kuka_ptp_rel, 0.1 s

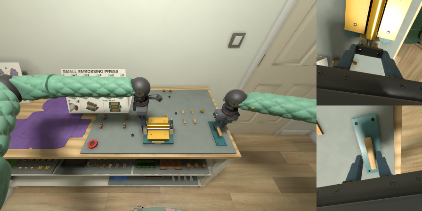R joints 79 72 -99 128 -105 77 57, 564 -360 80, 0 0 -100, 1 -100 0, 30. L joints 82 41 -93 129 80 -87 -2, 561 75 147, 0 0 -100, -100 0 0, 57. Torso joints 703. Base. Camera 143 -3 665, 71 0 -71, 0 -100 0

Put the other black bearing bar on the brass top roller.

L: PTP_REL {A1 -0.12, A2 0.04, A3 -0.08, A4 0.00, A5 -0.17, A6 0.07, A7 -0.02}
L: GRIP(43.4)
